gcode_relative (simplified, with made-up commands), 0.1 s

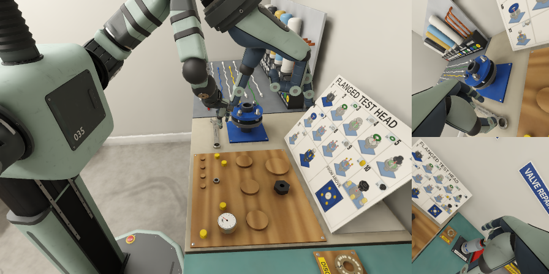R 508 -105 427, -1 0 -100, 100 0 -1, 61, tips 13 -11 103, 13 89 104, 5 37 62, -9 34 56. L 415 289 135, 0 0 -100, -38 -92 0, 21, tips 12 -16 105, 12 -62 105, 6 -37 62, -8 -33 55. Base. Camera 464 -390 573, -14 79 -59, 99 13 -6

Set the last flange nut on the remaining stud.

T1 G91 G1 X-0.1 Y-0.4 Z0.0 A0.0 B0.0 C0.0 S60.6
T2 G91 G1 X-2.4 Y-21.6 Z-8.3 A-0.1 B0.0 C2.1 S20.8
